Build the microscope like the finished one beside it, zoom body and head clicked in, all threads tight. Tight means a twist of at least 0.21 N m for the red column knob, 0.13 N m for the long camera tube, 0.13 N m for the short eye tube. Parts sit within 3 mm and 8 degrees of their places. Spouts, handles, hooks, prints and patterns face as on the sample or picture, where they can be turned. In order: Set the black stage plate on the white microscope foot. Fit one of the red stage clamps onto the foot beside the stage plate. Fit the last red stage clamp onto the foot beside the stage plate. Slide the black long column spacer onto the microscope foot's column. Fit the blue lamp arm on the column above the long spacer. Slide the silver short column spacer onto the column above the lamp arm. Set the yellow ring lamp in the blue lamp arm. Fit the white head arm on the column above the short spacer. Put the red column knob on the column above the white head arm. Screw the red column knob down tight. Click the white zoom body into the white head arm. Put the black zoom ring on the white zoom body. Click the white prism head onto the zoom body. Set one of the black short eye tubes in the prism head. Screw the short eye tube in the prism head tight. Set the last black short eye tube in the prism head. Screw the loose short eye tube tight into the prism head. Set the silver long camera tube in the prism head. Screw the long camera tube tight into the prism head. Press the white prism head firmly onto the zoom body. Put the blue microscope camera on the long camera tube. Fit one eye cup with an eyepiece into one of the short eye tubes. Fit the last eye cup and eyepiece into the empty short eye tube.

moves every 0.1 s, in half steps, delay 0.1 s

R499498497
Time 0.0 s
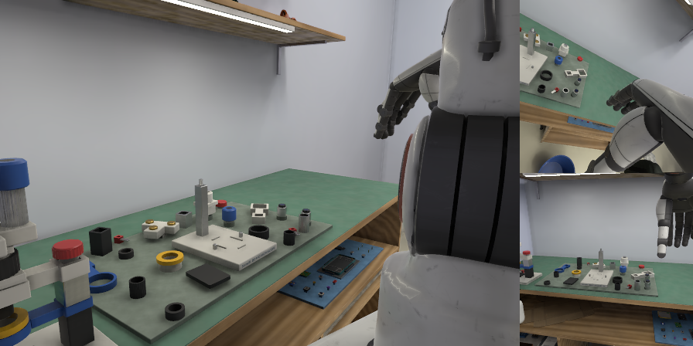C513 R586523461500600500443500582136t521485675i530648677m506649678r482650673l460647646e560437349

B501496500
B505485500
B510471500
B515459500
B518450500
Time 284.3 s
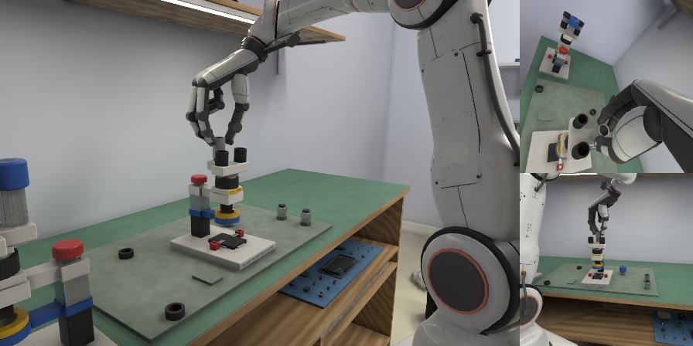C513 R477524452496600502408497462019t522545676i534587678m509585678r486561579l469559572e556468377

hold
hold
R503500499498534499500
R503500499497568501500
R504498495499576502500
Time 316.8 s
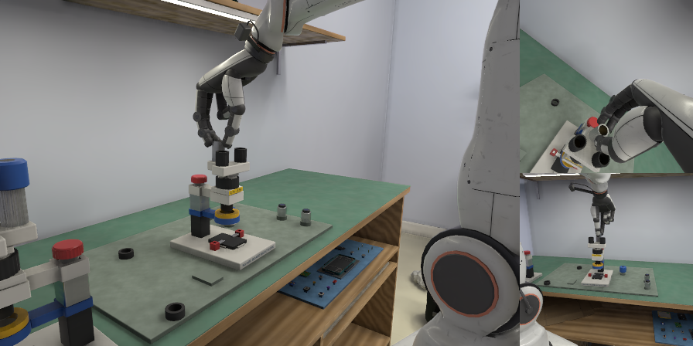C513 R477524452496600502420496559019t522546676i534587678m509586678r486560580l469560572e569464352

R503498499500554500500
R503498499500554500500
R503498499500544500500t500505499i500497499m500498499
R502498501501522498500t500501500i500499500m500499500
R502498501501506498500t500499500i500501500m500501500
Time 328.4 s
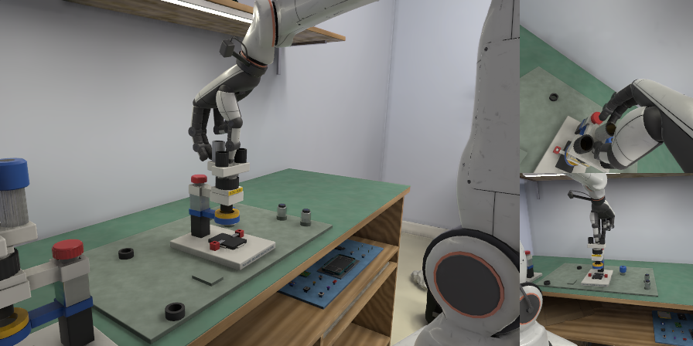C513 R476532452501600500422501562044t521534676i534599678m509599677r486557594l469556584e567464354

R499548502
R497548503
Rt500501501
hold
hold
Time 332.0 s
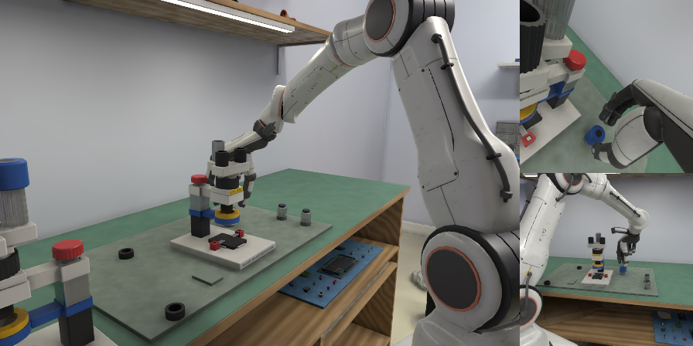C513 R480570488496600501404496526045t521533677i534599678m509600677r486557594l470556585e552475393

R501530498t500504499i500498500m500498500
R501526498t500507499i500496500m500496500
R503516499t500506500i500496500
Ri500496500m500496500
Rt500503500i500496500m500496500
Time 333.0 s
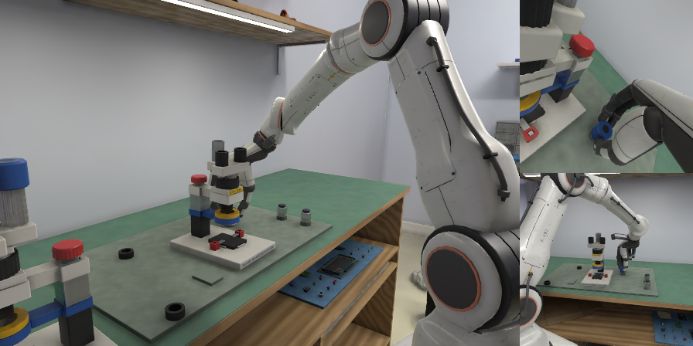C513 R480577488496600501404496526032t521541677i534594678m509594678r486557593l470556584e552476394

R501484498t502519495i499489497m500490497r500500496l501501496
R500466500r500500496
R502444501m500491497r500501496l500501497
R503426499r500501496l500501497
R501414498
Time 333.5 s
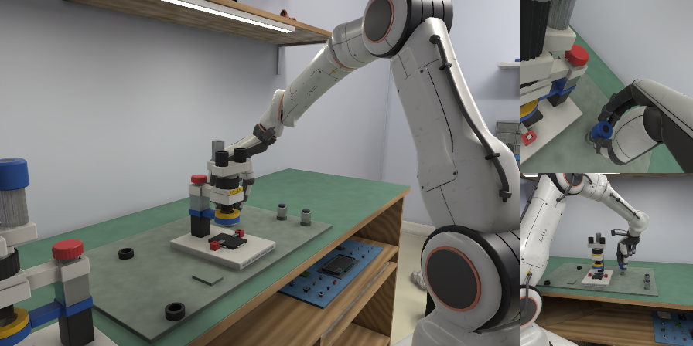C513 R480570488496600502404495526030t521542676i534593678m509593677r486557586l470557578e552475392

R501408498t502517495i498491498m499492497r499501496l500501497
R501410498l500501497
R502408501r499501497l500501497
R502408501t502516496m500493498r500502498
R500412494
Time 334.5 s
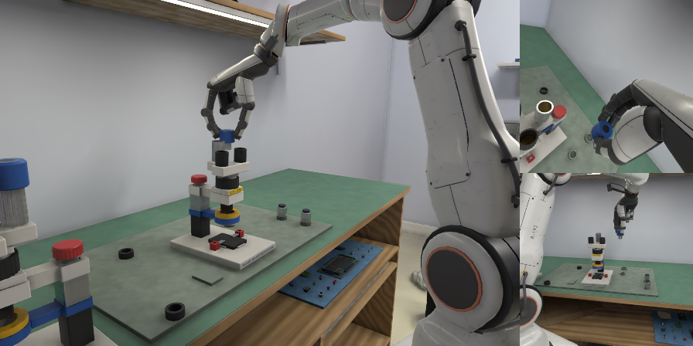C513 R479521481496600502403495524030t522542676i534593678m509593678r486560580l469559572e556470382

R496452405501490503500i499492498
R496470403500490500500
R496486416498490499500
R497498437497492501500t501514497m500494498
R498508459
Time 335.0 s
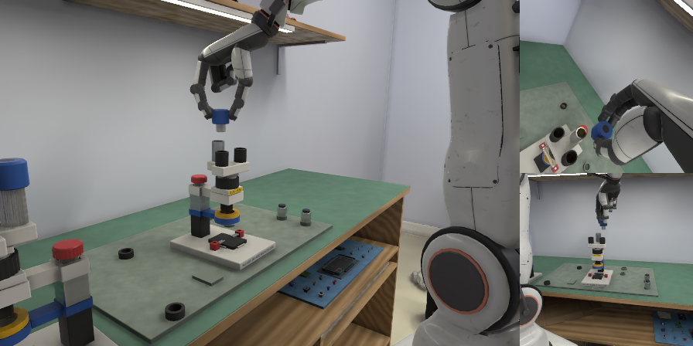C513 R478510456494600504401494515030t521542676i534593678m509593678r485561579l469559572e562465364

R500514481498498499500t501513497
R501514496i499493498
Rt501513497
Rt501512497
Rm500495498
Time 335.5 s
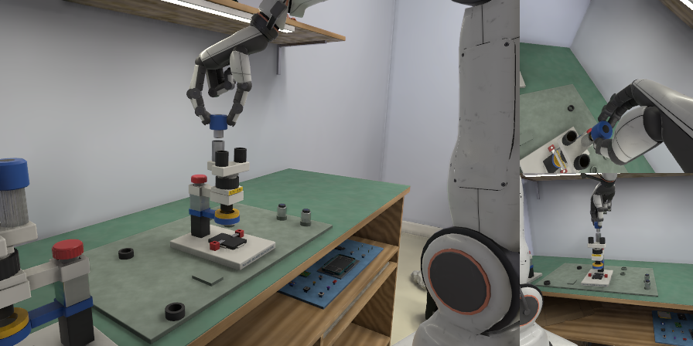C513 R478512451494600503401494513030t521541677i534593678m509593678r485561579l469559572e564464360

hold
R503502499
R503506499501500503500
R502510501
R502512501t502513496m500494498
R502514501
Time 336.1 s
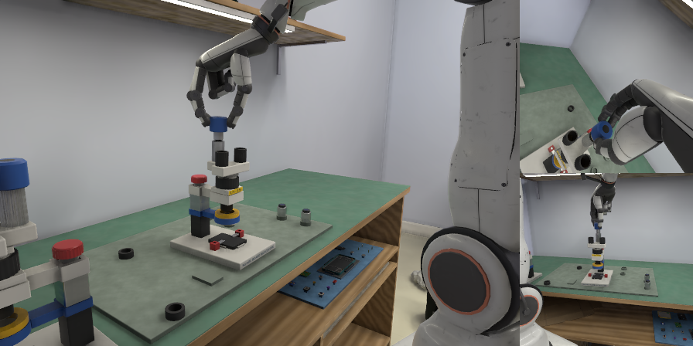C513 R478514451493600503401493513030t521541677i534593678m509593677r485561579l469559572e564464360

R501514498
R501514498t501516496i498491498m500493498
R502514501t502519495i498490497m499492497
R502510501
hold
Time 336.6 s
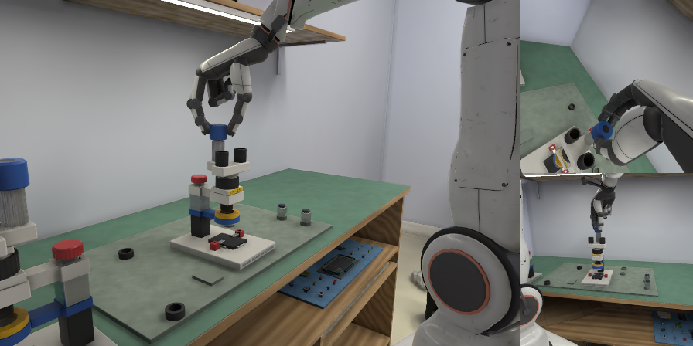C513 R477518451493600503401493513030t522542676i534593678m509593677r485561579l469559572e565464360

Rm500492497
R503498499
hold
Rt501510498i499495499m500496499
Rt500501500i500500501m499500500
Rt500499500i500501500m500501500
Rt500499500i500501500m500502500
Rt500498499i500502499m500502499
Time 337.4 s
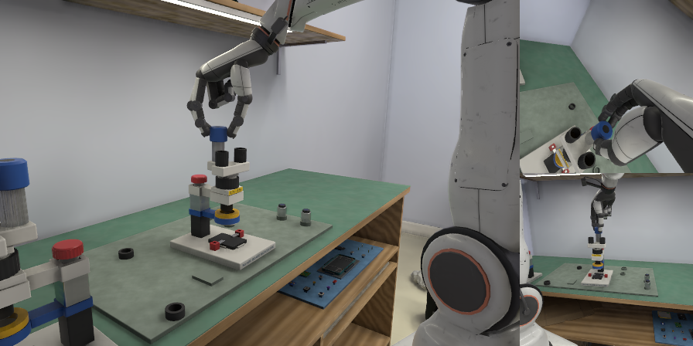C513 R478519451493600503401493513033t521540677i534594678m508594678r485561579l469559572e565464359

Rt500498500i500503500m500503500
Rt500497500i500504500m500503500
Rt500496500i500502500r500499502l501498503
Rt500497500r500499505l500499505
Rm501501500r501496507l501496506
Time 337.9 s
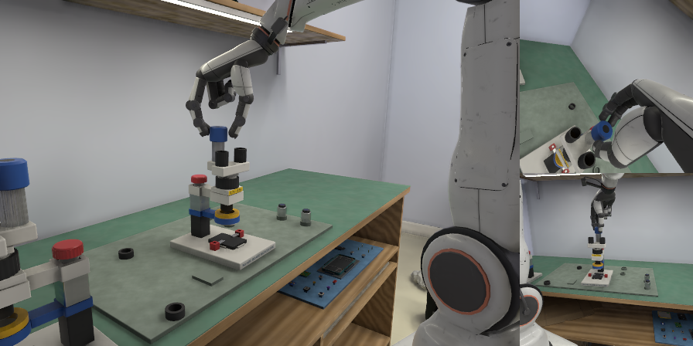C513 R478519451493600503401493513041t521536676i534598678m508598677r486560581l469558574e565464360

Rr501498508l500498507
Rr500500506l500500505
Rr499500506l501500505
Rr499500503
R501494498r500500503
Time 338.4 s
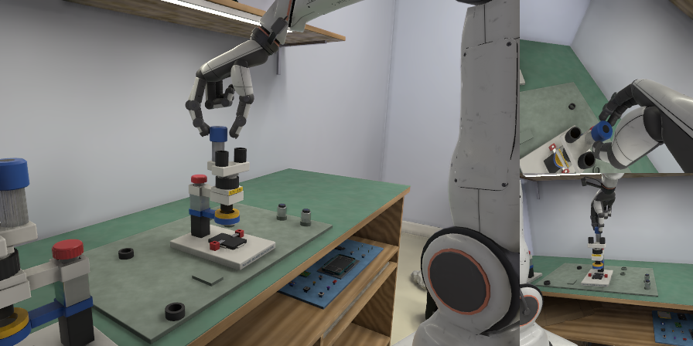C513 R478519451493600503401493513042t521535676i534598678m509598677r486557592l469556583e565464360

R501486498r500500501
R501474498r500500501l500500501
R501462496
R500462483500496500500
R495474462500494500500t501505500i500498500m500498500r500500499l501500499
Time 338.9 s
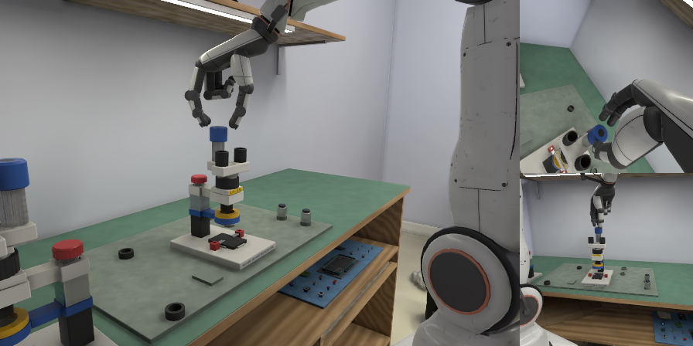C513 R477513450493600503401493513042t521535676i534598678m509598677r486557594l469555585e565464360

R490490439500490500500t500501500m500499500r500499500l501500500
R487502417498486499500t500504500m500498500l501500499
R487518406499484497500t501510498i499494499m500495499r500500497l500501497
R485534405499484497500t500501500i500499500m500499500r500501500l500501500
R485550405498484499500t500497501m500500501r500500501l500500501
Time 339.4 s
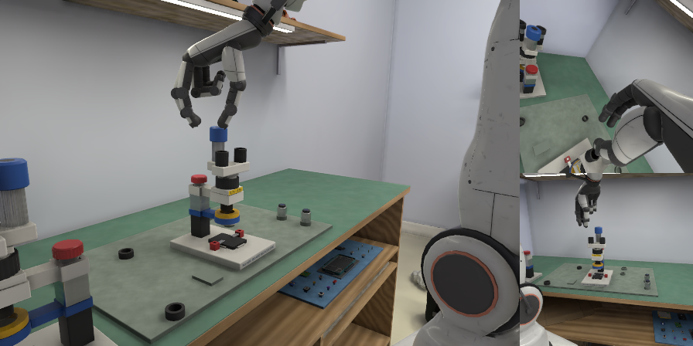C513 R474513430494600503400494501030t522543675i533593677m509594677r486557592l470556583e569464351

R485562412498486499500
R487566417498486499500r500500501
R487568419498486499500t500499500
R487568419497486501500
R488568421497486501500
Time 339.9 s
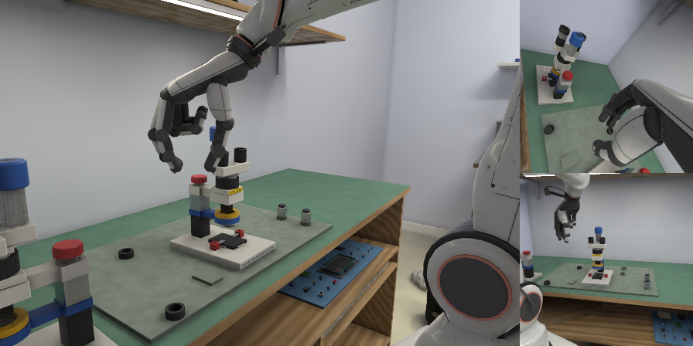C513 R470531406495600502401495487037t521537677i533595678m509596678r486557594l469556584e578465343

R488570421498486499500
R488572426498488499500
R491578437497490501500
R493584453497492501500
R496586471
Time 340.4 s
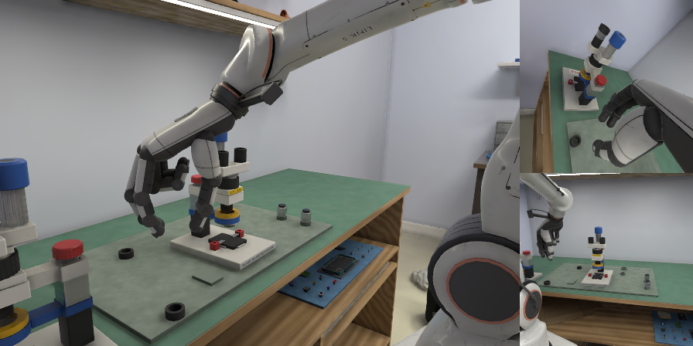C513 R466552386496600500403496476037t521537677i533595678m509596678r486557594l469556584e583466342

R498590489497498501500
R500584500
R501572503
R503558503
R503536503
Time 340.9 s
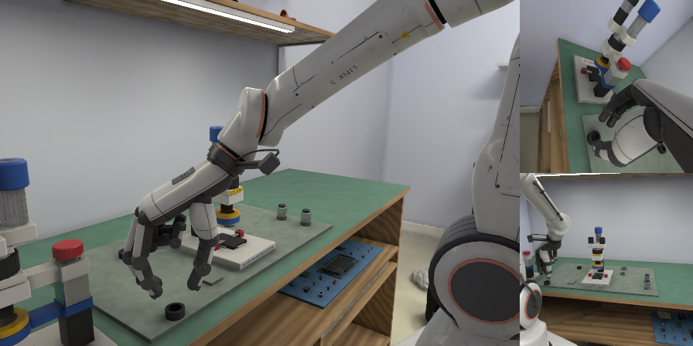C513 R466574383496600499404496474037t521537677i533595678m509596678r486557594l469556584e576464347

R503518503
R501506503
hold
hold
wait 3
R500498500
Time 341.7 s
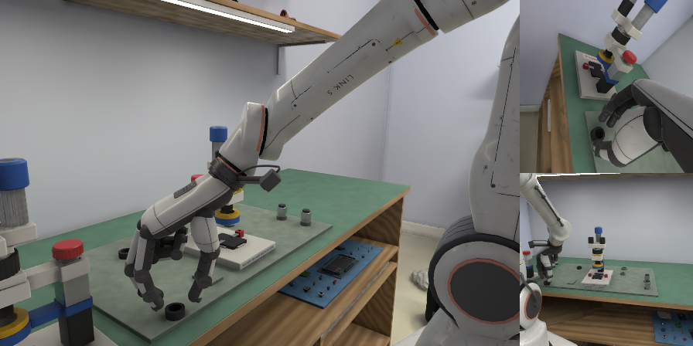C513 R466578384496600499403496474037t521537677i533595678m509596678r486557594l469556584e574464349

R499498502
hold
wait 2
R503504499
R503508499
R502516501
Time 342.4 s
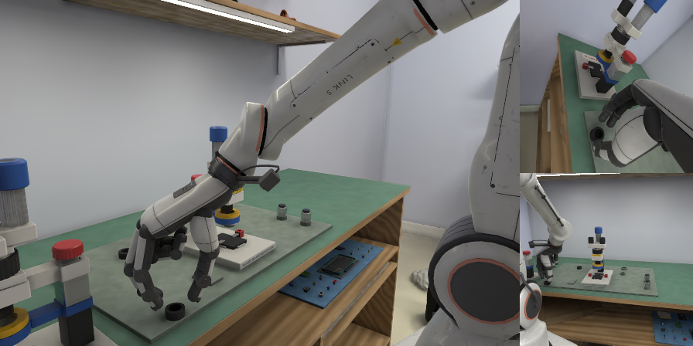C513 R466579384496600499403496474037t521537677i533595678m509596678r486557594l469556584e574464349

R502520501t500503500i500498500m500497500
R502518501t500509500i500492500m500494500
R502510501t500505500i500490500
Rt500505500i500495500m500494500
R502500501t500501500i500499500m500499500
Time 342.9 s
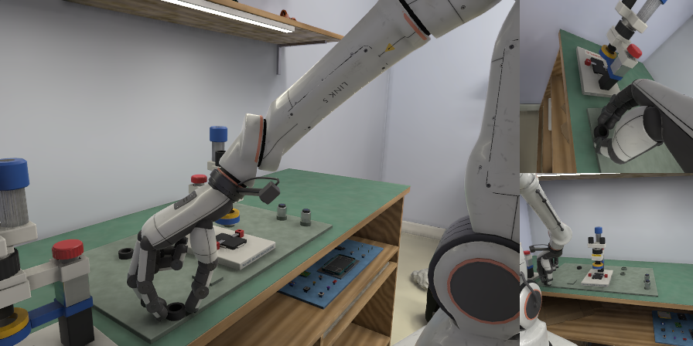C513 R466583384496600499403496474025t521543677i534589678m509590678r486557594l469556584e571464351

Rt501515496i499495498m500494497r500500498l501500498
Rt503527491i498488496m499489495r500500496l501501496
Rt503527491i498487496m499488495r500500496
R501490498t502522493i498489496m499490496r500500496l501501496
R502478501t502522493i498488496r500500496l501501497
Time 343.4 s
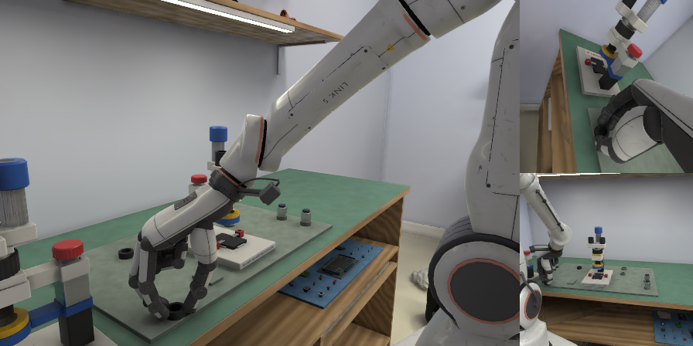C513 R466583384496600499403496474021t522546676i534588678m508588677r486557590l470556581e571464351

R504458506r500501496l501501497
R510440514r500501496l500501497
R519428530500502500500t502523492r500501496l500501497
R528422546t503527491i498486496m500488495r500501496l500501497
R538420560500502500500t503530489i497484495m500487494r499501496l500501497
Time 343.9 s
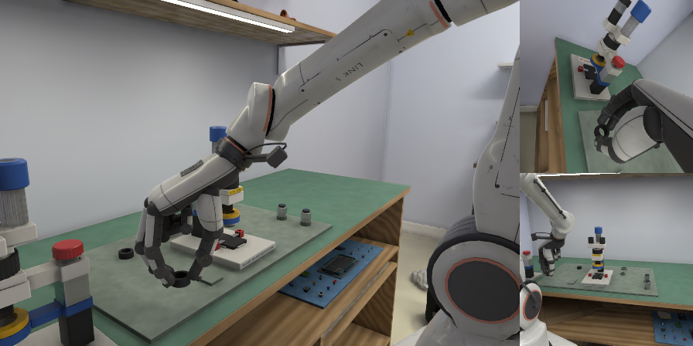C513 R469568389495600500403495475021t521546676i534588678m508588677r486558584l470558575e577465346

R542428566499504497500t503531488i497483494m500486493r499501497l500501497
R545428571499504497500t503530489i497484494m499486494r499502498
R546428574l500500499
R545432571501502496500
R546432574501504496500
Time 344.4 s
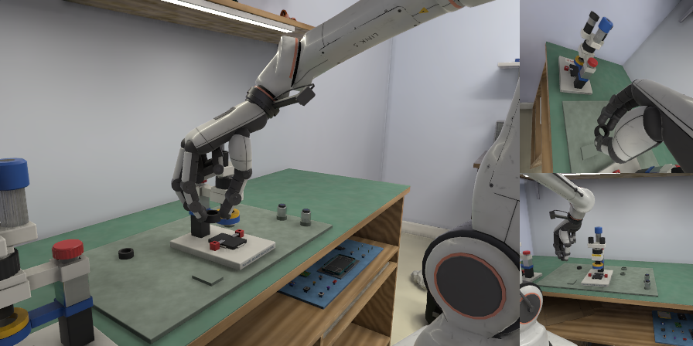C513 R480548407494600499403494478020t521546676i534588678m508588677r486560580l469559572e578465341

R546430572499504497500
R545432571499504497500
R545438576
R549446581501504496500
R553462585
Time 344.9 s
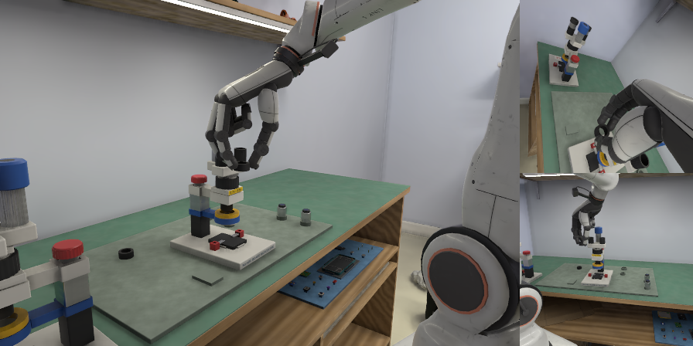C513 R493530427495600500402495481020t521546676i534588678m508588677r485560580l469559572e572464345

R556474588499504497500
R557490590499504497500m500487495r500501499
R557502590501504498500
R556520588501504498500
R554534587501504498500
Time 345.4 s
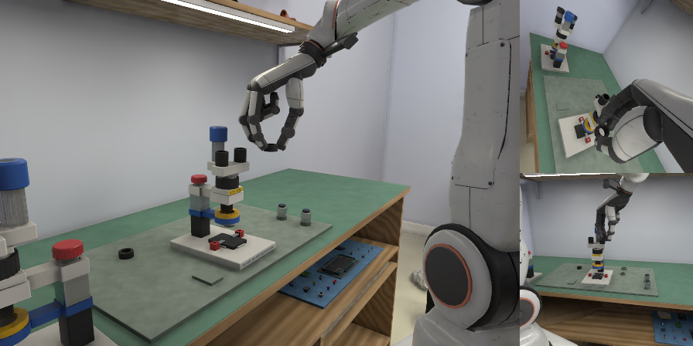C513 R507526451495600499401495485020t521546676i534588678m508588677r486561579l469559572e567464359

R551550582501504498500
R548560574503504499500t502529490m500488495
R545566571503504499500
R543568569503504499500
R545572569503504499500
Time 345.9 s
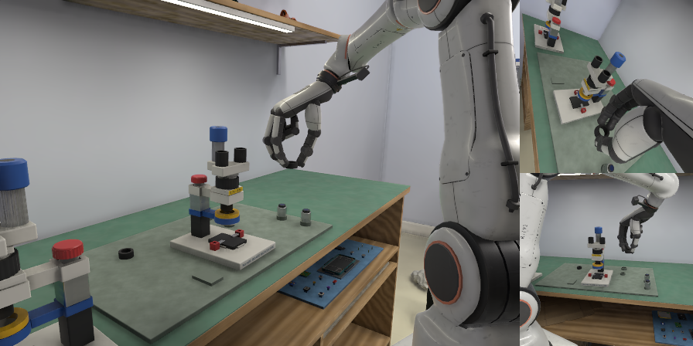C513 R521541473496600499401496489020t521546676i534588678m509588677r486561579l469559572e565468378

R543572569503504499500
R539578563
R534580553503502499500t503528490i498485495
R523576536
R512566519
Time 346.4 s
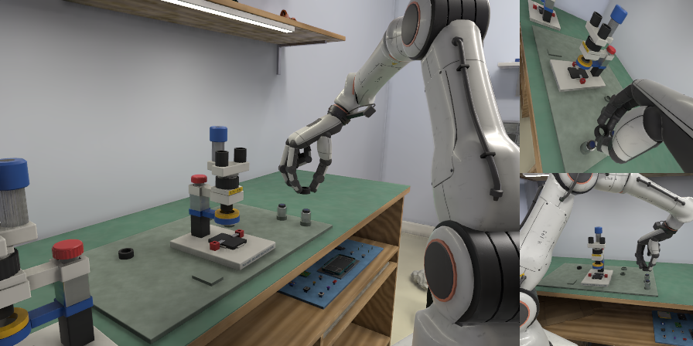C513 R531562489496600499400496491020t521546676i534588678m509588677r486561579l469559572e567475396

R506546506
R503526499502502501500
R501510498
R499502497t503521493i497489496m500491496
R499498497t503519494i497490497m500492497
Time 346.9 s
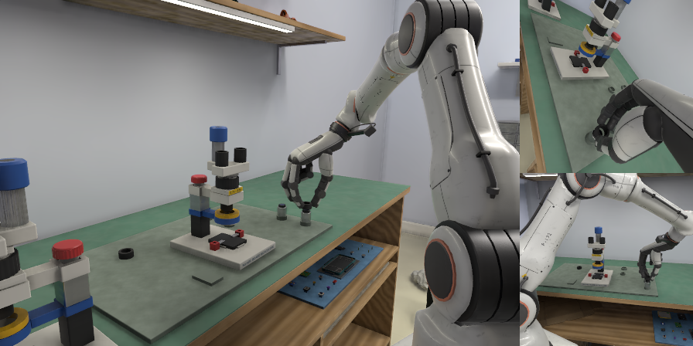C513 R532571491496600499400496492020t521546676i534587678m509588677r486561579l469559572e568478401

hold
Rt502520494i498488497
hold
hold
R499498496
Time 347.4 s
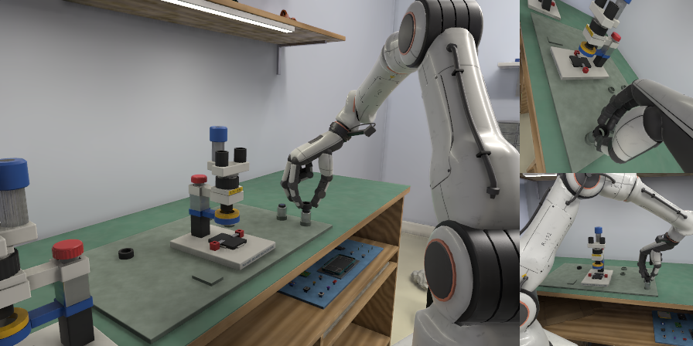C513 R532571491496600500400496492021t521546676i533588678m509588677r486561579l469559572e568478401

hold
hold
Rt502519494i498489496m500493497
hold
R503500499498500499500
R502502501494500500500
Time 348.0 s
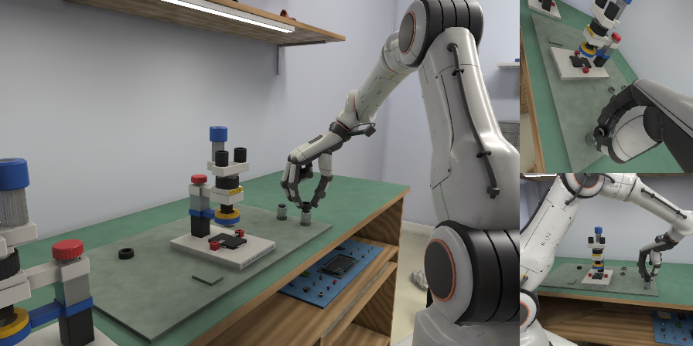C513 R532571491496600500400496492021t521546676i533588678m509588677r486561579l469559572e568478400

R502502501493500502500t502520493i498488496m500492497
R502502501t502521493
R503506499i498487496m499491497
R501510498t502523493
R501512498
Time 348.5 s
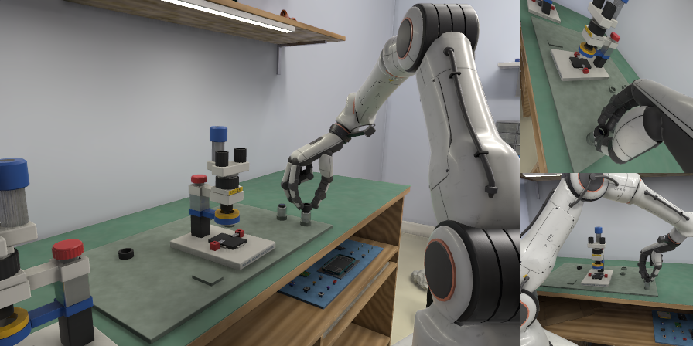C513 R532572491496600496400495492021t521546676i533588678m509588677r486561579l469559572e568479403

R501516498t502525492i498486495m500490496
R501520498t503528490i498484494m500488495
R501524498t503531489i497482494m500487495
R501530498t504534487i497482494m500486495
R501536498t504536486m499484493
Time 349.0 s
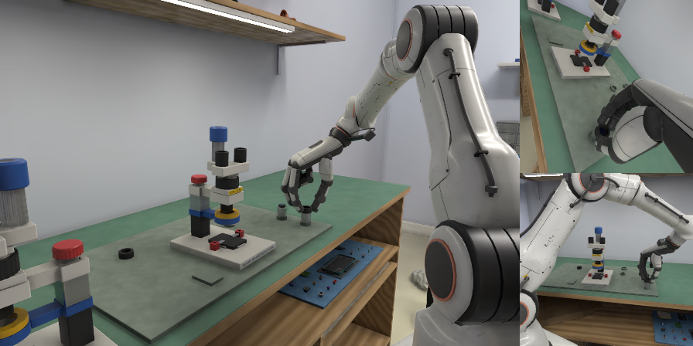C513 R532575491495600496400495492020t521546676i534587677m509587677r486561579l469559572e568480404

R501538498
hold
Rt504537486
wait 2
R501526498
R501514498
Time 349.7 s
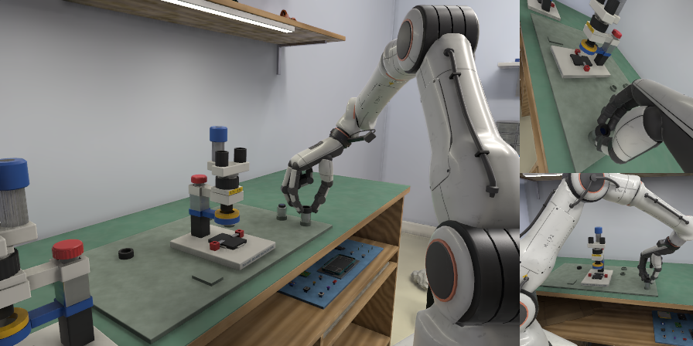C513 R532575491495600497400495492020t521546676i534587677m508587676r486561579l469559572e568480404

R501490498
R501462498
R501430498t504532487i497483494m500485494
R499412497t503527490i498486495m500488495
R496408494t502522492i498488496m500490496r500501499
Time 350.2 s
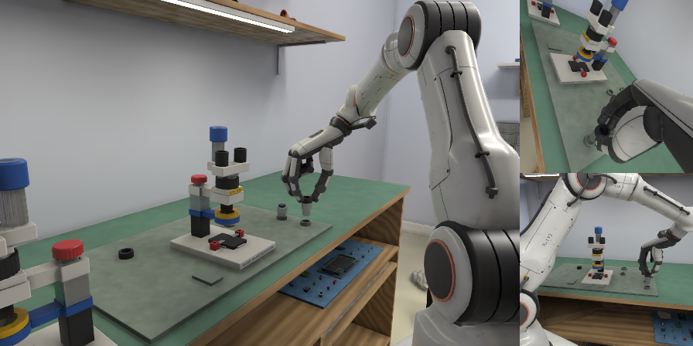C513 R532565491496600496400495492020t521547676i534588678m508588677r486561579l469559572e568479402

R491410488t502525491i498487496m500488495
R479414475t503528490i497486496m500487495
R463414461t503531489i497484495m500486494
R452420451500502500500t503532488m500485494
R446424444t503531488
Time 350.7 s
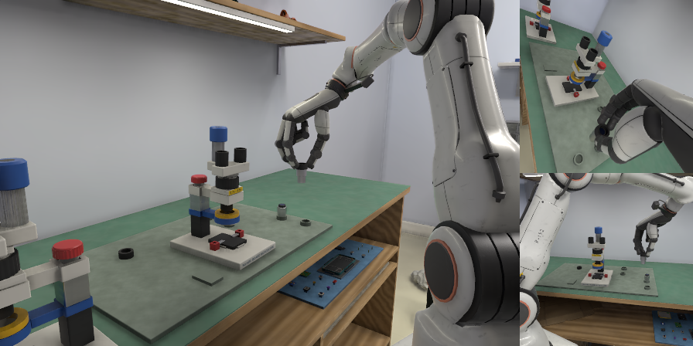C513 R526541485496600497400496492020t521546676i534588678m509588677r486561579l469559572e567474393

R444430442501502503500t503531489
R444432442
R443430439
R444432442501500503500t503529489i498485495m499486494
R444432442t503526491i498487496m499488495
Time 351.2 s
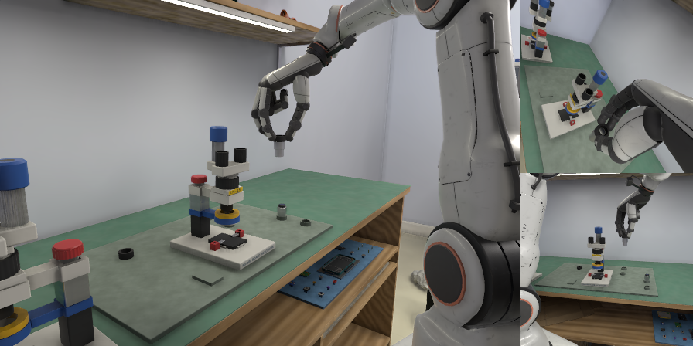C513 R510521469495600498400495494020t521546676i534588678m509588677r486561579l469559572e564467377

R444432442499502502500t503524492
R441436439501502503500t502521494i498489497m500490496
R438442435t502522493m500489496
R435456432501502503500t502521493m500490496
R435470432t502522492
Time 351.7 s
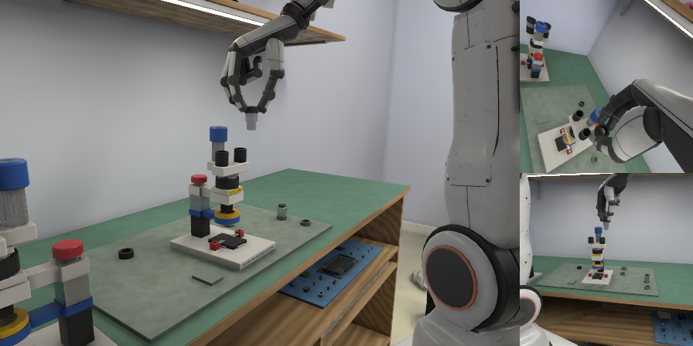C513 R494504452494600500400494495021t522546676i534588678m509588677r486561579l469559572e564465365

R443484439501500504500t502525492i497488496m499488495
R454498452501500504500t503527490i497486495m499487494
R472516471t503529490i497485495m499486494
R488528487t503530489
R497544497t503531489i497484495m500485494
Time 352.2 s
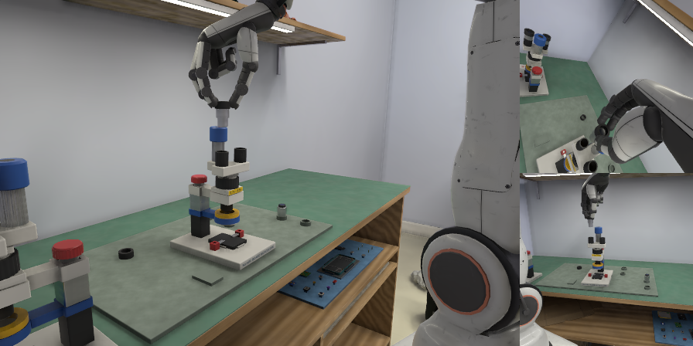C513 R481504439493600500400493496020t522546676i534588678m508587677r486561579l469559572e566464357

R501550498t503525492i498487496m500489496
R503540499t502521493i498489496m500490496
R502524501t502524492i498488496m500489495
R502510501t503527491i498486496m500488495
Rt502520494i498490497m500490496
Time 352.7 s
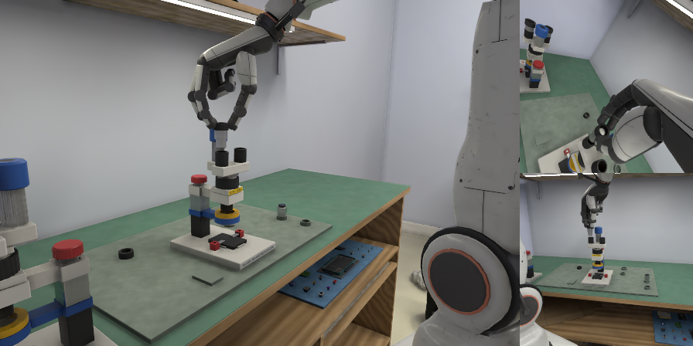C513 R480514439492600500400492496021t522546676i534588678m509588677r486561579l469559572e567464355

hold
hold
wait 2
R504500501
hold
hold
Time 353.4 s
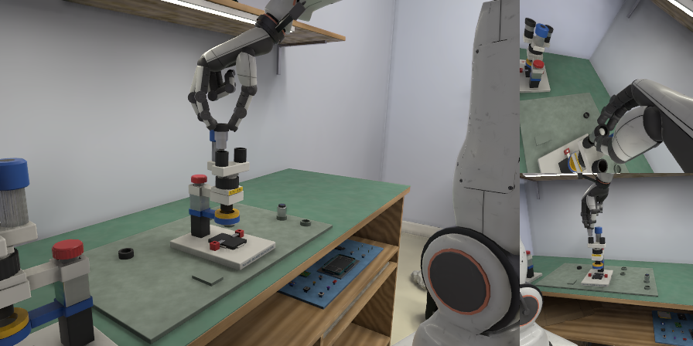C513 R480514439492600500400492496021t522545676i534588678m509587677r486561579l469559572e567464355

hold
R502500501
R504502501499500502500
R504504501
R502504501
R500508500
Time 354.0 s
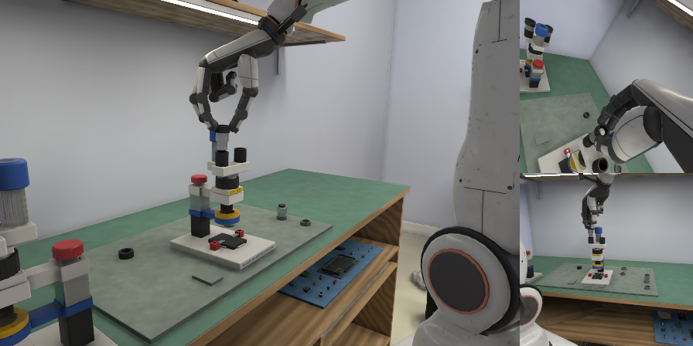C513 R481515439491600500400491496021t522545676i534588678m509587677r486561579l469559572e567464355

R500512500
R502514501
R502514501
R501514498
R501512498
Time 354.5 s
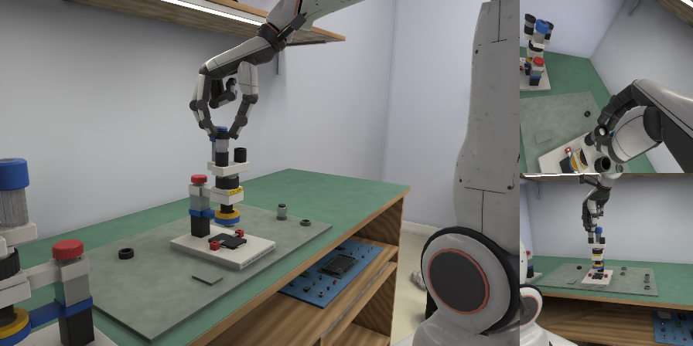C513 R481519440491600500400491496021t522545676i534588678m509587677r486561579l469559572e567464355

R502508501
R502502501
hold
Rt501520494i499490497m499491496
Rt500515496i499493498m500493497
Rt500505499i499498499m500498499
Rt500499500i499501500m500501500
